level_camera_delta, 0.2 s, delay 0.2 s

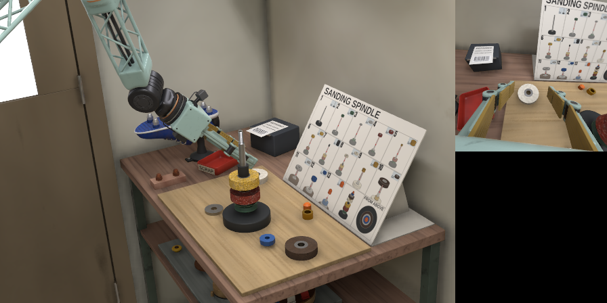R -15 754 1668, 70 68 21, 30 -1 -95, 95. Camera 858, -3 41 91, 100 8 0

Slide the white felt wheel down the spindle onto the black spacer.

R507510506502498499500
